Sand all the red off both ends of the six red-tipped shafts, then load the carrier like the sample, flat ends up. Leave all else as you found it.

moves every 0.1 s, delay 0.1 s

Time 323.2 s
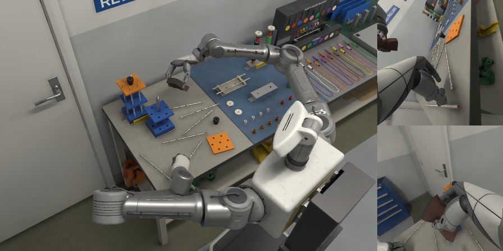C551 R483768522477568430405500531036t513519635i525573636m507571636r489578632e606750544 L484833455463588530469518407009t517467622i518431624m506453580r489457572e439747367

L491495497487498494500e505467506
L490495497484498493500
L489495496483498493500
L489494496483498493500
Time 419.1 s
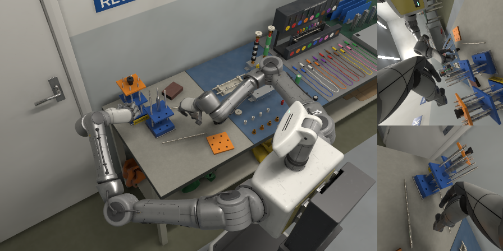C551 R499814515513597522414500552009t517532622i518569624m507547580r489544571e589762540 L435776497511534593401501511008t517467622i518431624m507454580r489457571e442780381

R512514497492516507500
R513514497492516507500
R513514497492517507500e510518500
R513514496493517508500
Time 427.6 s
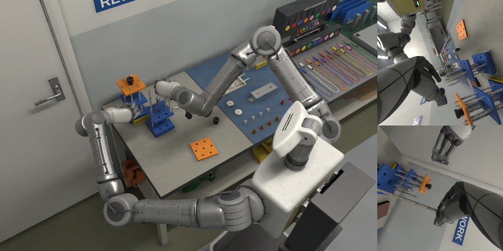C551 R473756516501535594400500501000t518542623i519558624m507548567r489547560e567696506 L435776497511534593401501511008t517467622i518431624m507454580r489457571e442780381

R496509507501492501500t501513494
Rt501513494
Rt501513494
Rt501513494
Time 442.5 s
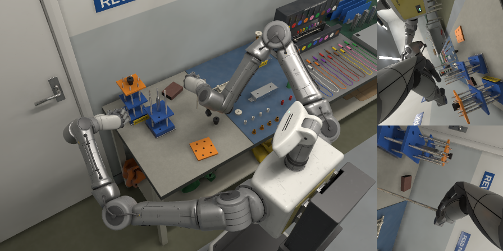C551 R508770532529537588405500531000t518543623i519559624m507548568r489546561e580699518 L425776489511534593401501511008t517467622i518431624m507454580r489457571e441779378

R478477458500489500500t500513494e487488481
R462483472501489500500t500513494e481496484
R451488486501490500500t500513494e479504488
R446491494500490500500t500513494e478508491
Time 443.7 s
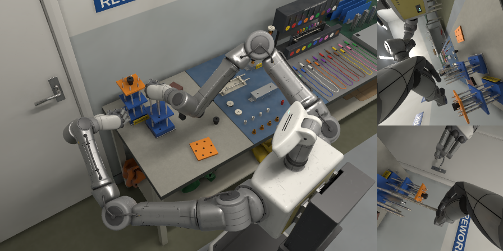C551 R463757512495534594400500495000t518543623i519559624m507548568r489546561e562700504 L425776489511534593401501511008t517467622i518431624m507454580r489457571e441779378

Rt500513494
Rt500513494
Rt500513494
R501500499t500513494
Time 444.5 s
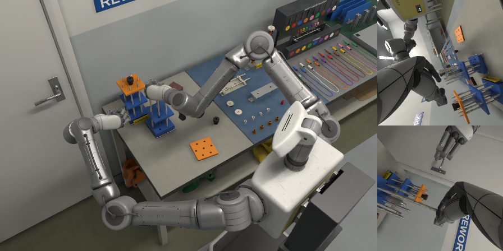C551 R463758511494534594400500494000t518543623i519559624m507548568r489546561e561700504 L425776489511534593401501511008t517467622i518431624m507454580r489457571e441779378

Rt499513494
R502501498t499513494
R502502499t499513494
R502504499t499513494
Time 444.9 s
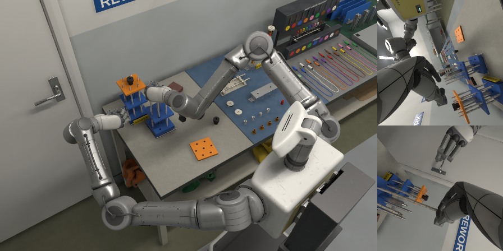C551 R463759510494534594400500494000t518543623i519559624m507548568r489546561e560701504 L425776489511534593401501511008t517467622i518431624m507454580r489457571e441779378

R502505500t499513494
R502505500t499513494
Rt499513494
Rt499513494
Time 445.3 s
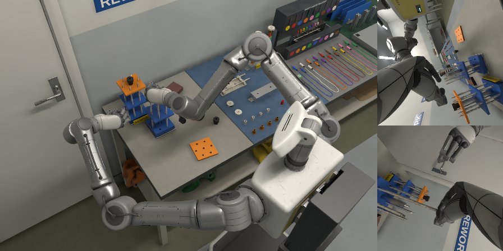C551 R463761510494534594400500494000t518543623i519559624m507548568r489546561e560702504 L425776489511534593401501511008t517467622i518431624m507454580r489457571e441779378

Rt499513494
Rt499513494
Rt499513494
Rt499513494
R502504501t499513494
R502514501t499513494
R501525503t499513494e490516503
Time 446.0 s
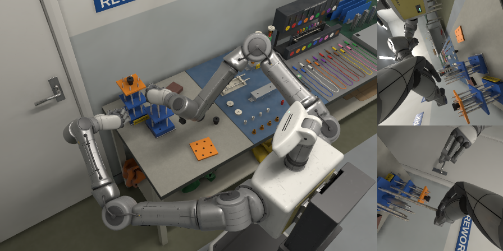C551 R463763510495534594400500494000t518543623i519559624m507548568r489546561e560703504 L425776488511534593401501511008t517467622i518431624m507454580r489457571e441779378

R501533504t499513494e488521504
R501536503t499513494e488524505
R502535502t499513494e488525504
R502528501t499513494e490521503
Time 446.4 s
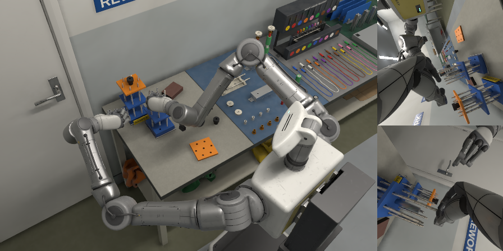C551 R463776511494534594400500494000t518543623i519559624m507548568r489546561e556710506 L425776489511534593401501511008t517467622i518431624m507454580r489457571e441779378

R502521500t499513494e492517502
R502515500t499513494e494513501
R502514500t499513494
R502511500t499513494
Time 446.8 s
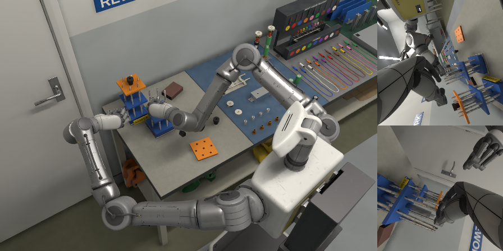C551 R463785512495534594400500494000t518543623i519559624m507548568r489546561e553716507 L425776489511534593401501511008t517467622i518431624m507454580r489457571e441779377

Rt499513494
Rt498513494
Rt498513494
Rt498513494
R501499500t498513494
Rt499510496i502491496
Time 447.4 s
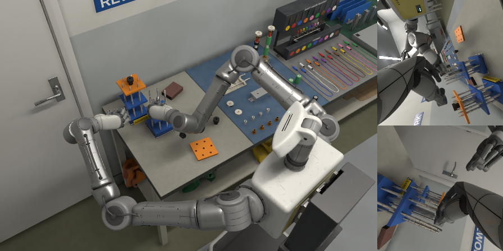C551 R463788512494534594400500494000t518543623i519559624m507548568r489546561e552718507 L425776489511534593401501511008t517467622i518431624m507454580r489457571e441779378

Rt500503499i501497499
Rt500499500i500501500
hold
Rt500499500i499501500
Rt500498500i500502500
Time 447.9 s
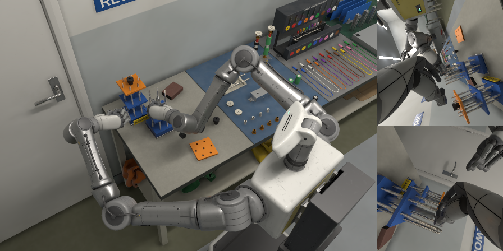C551 R463788512494534594400500494000t518542623i519560624m507548568r489546561e552719507 L425776489511534593401501511008t517467622i518431624m507454580r489457571e441779378

Rt499495500i499504500m500499505r500498504
Rt499493499i499507499m500498508r500499506
Rt499493499i499507500m500499509r500499506
Rr500499506
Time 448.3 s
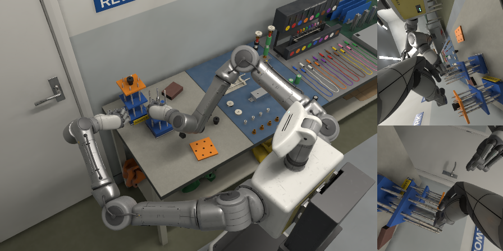C551 R463788512494534594400500494001t517538623i519564624m507547572r489545564e552719507 L425776489511534593401501511008t517467622i518431624m507454580r489457571e441779378

Rm500500505r500499505
Rm500500502r500499504
Rm500500502
hold
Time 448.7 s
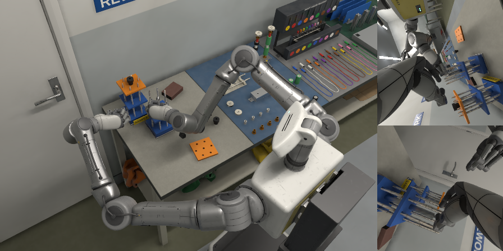C551 R463788512494534594400500494008t517533622i518569624m507547579r489544570e552719507 L425776489511534593401501511008t517467622i518431624m507454580r489457571e441779378

hold
Rm500500501
R502497499
R502489498
R503479496499500500500
R509477492495498500500
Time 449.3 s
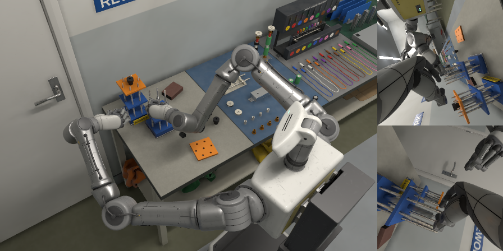C551 R463785511495534594400500494008t517533622i518569624m507547580r489544571e552718507 L425776489511534593401501511008t517467622i518431624m507454580r489457571e441779378

R517482487490497500500e518482508
R524498487485495499500
R528513488482495499500
R530523490481494498500
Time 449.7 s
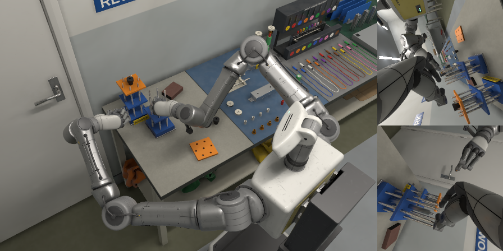C551 R470782506490548587401500489008t517533622i518569624m507547580r489544571e560711511 L425776488511534593401501511008t517467622i518431624m507454580r489457571e441779378

R530525491480494498500
R529524490480494497500
R529525490480495497500e529516526
R529525490481494497500e529516524
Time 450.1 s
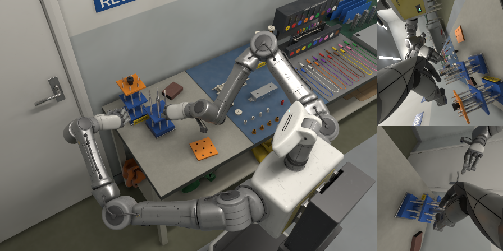C551 R481793502485570570402499481008t517533622i518569624m507547580r489544571e572716523 L425776489511534593401501511008t517467622i518431624m507454580r489457571e441779378

R530526490481494496500
R529525491480494496500
R529526491480495496500
R529526491480495496500
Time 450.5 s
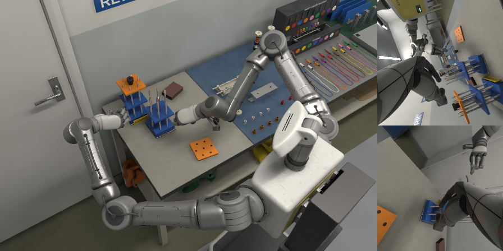C551 R494805496485588544404497472008t517533622i518569624m507547580r489544571e587725535 L425776489511534593401501511008t517467622i518431624m507454580r489457571e441779377

R529526491480494495500
R528526491481494494500
R528526491481494494500
R528526491481495494500
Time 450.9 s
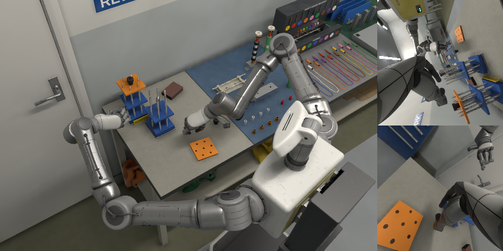C551 R504815492489597521406497466008t517533622i518569624m507547580r489544571e596731540 L425776489511534593401501511008t517467622i518431624m507454580r489457571e441779377

R527526492481495494500e519510506
R524524492483495494500
R520520494487496495500
R513511495492498497500
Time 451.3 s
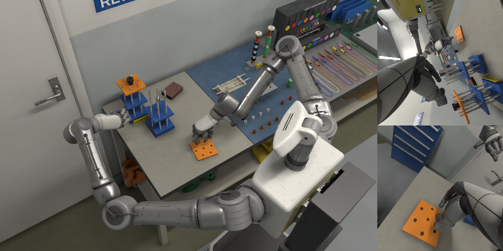C551 R514826488497600496408495460008t517533622i518569624m507547580r489544571e605736543 L425776489511534593401501511008t517467622i518431624m507454580r489457571e441779378

hold
hold
hold
Rt500498502i500504501m499501501
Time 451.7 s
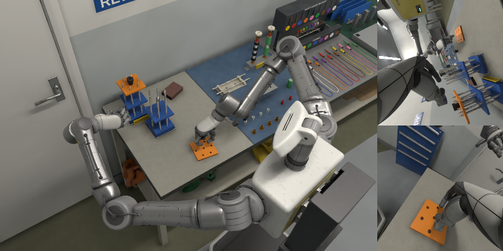C551 R516827487498600492409495460008t517533622i518569624m507547580r489544571e606737543 L425776489511534593401501511008t517467622i518431624m507454580r489457571e441779378

Rt497485509i499522504m499504511r500500506
R501500500t493464511i498547500m497530535r498509529
Rt491445501i502555493m497572538r496548549
Rt492442483i506547487m500589519r498590534
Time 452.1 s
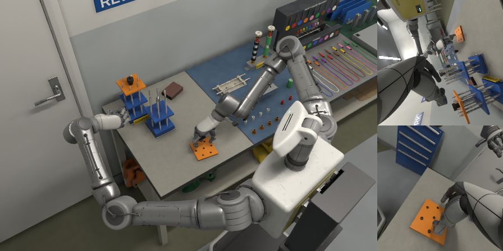C551 R516828487498600492409495460054t512511633i516602628m505560605r490546589e606737543 L425776489511534593401501511008t517467622i518431624m507454580r489457571e441779378

Rt495460481i508530486m502567498r498583511
Ri506516491m503531490r503550492
Rt498480488m501510495r503517492
Rt498480488r503511494
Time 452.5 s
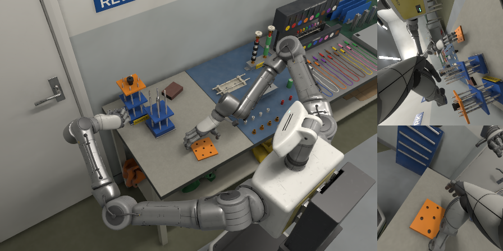C551 R516828487498600492409495460103t508480626i525642612m506641613r487635613e606737543 L425776489511534593401501511008t517467622i518431624m507454580r489457571e441779378

Rm500502499
hold
hold
Rt500499499
R501502500t500502502i500497503m500497503r500496503
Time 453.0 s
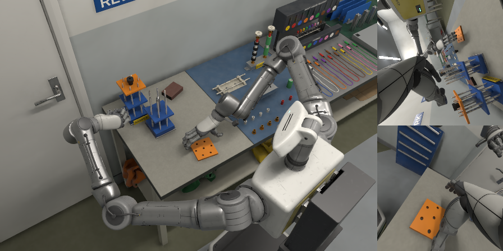C551 R516828487498600492409495460103t506461615i525642612m506643612r489643609e606737543 L425776489511534593401501511008t517467622i518431624m507454580r489457571e441779378

R501508500t501506504i500494506m500494506r500493507
R501515500t501508508i500490509m500491509r500490509
R502520500t501512510i500489510m500489510r500489510
R502520500t501512507i500489509m500489509r500488509
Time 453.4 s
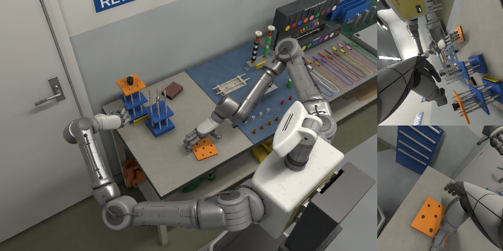C551 R516833487499600492409495460103t506469623i525633621m506634621r489634618e605743544 L425776489511534593401501511008t517467622i518431624m507454580r489457571e441779378

R502516499t501512505i500489509m500488509r500488509
R501510500t501509503i500494504r500494504
R501504500i500494504r500495503
Ri500496502m500496502r500497502
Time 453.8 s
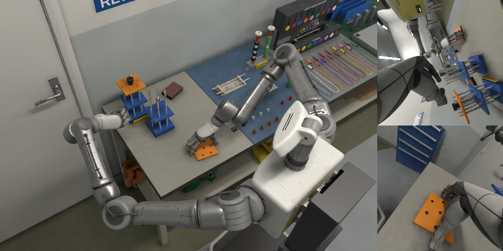C551 R516838487499600492409495460103t508482630i525624628m506623630r489623625e605748544 L425776489511534593401501511008t517467622i518431624m507454580r489457571e441779378

Rt499493497i500496502
Rt499501501i500493503m500495502
Rt500501500i500498501m500499501r500498501
Rt501507503i500496503m500496503r500495503
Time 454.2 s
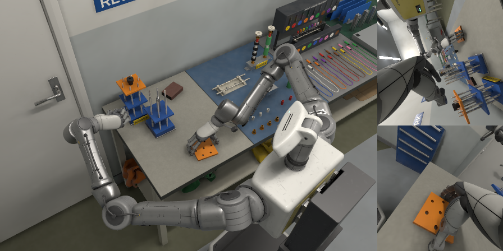C551 R516838487498600492409495460103t508480628i525617631m506619631r489621627e605748544 L425776489511534593401501511008t517467622i518431624m507454580r489457571e441779377

Rt501507503i500495503m500494503r500492504
Rt501508504i500491503m500490503r500490503
Rt501510504i500489503m500489502r500489502
R501500499t501511503i500491501m500490501r499489500
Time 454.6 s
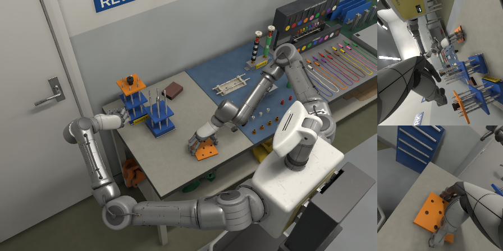C551 R516838487499600492409495460103t508486631i525611635m506611635r489611631e605748544 L425776489511534593401501511008t517467622i518431624m507454580r489457571e441779378

Rt502511502i500498500m500490500r499489500
Rt500502501i500499500m501500500r500501500
Rt500511503i500496501m500499500r500499500
Rt500520504i499490502m500498500r501498500
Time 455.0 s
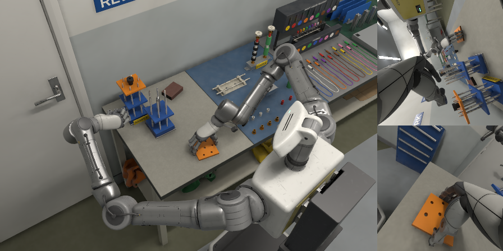C551 R516838487499600492409495460102t508487632i525606635m506605635r489605631e605748544 L425776489511534593401501511008t517467622i518431624m507454580r489457571e441779378

Rt500523504i499489502m500495500
Rt500523504r500496501
Rt500525505i499486501m500492500
Rt500525504
Rt500525504r500497500
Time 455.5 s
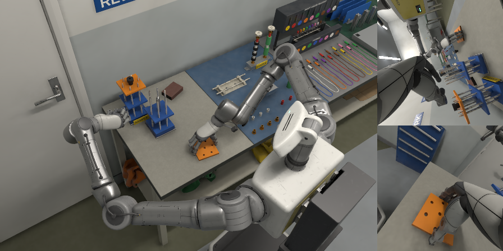C551 R516838487499600492409496460099t509489633i525605636m506605635r489605631e605748544 L425776489511534593401501511008t517467622i518431624m507454580r489457571e441779378

R501499500t500525504i500488501
R501494500t500525504
R501487500t500525504r500497501
R500478500500501501500t500524504i499487501r500496501
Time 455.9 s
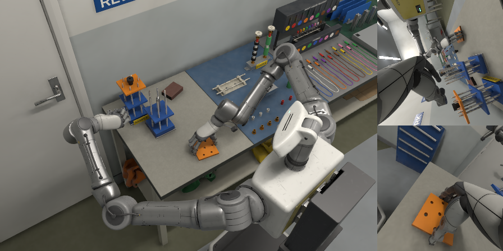C551 R516836487499600492409496460099t509489633i525604635m506605635r489605631e605746544 L425776489511534593401501511008t517467622i518431624m507454580r489457571e441779378

R498469500500503500500t500524504
R494460501500505500500t500524504r500497500
R490455502500508500500t500524504e497461492
R489454503500509500500t500524504e497460490
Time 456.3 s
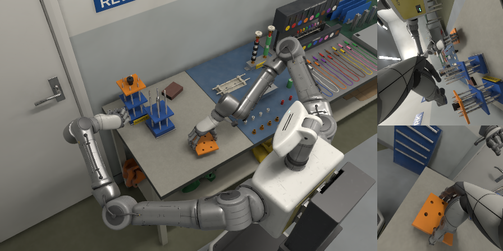C551 R515826487498600492407495463099t509489633i525604635m506605635r489605631e606737543 L425776489511534593401501511008t517467622i518431624m507454580r489457571e441779377

R489454503500509500500t500524504e498461489
R489454503500509500500t500524504r500496501e498462487
R488453503500509500500t500524504e498461485
R488454504500508500500t500524504e498460483
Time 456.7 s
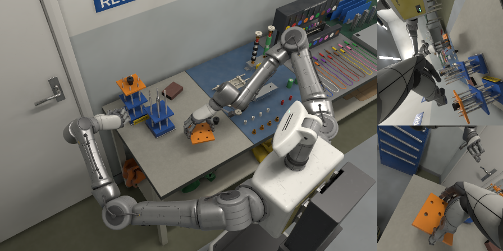C551 R510807489497600492403495475099t509489633i525604635m506605635r489605631e606721539 L425776489511534593401501511008t517467622i518431624m507454580r489457571e441779377

R487455507500505500500t500524504r500497500e497458480
R485457511t500524504e494454474
R483460516501497500500t499524504e491457473
R481465519501493501500t499524504e491479485
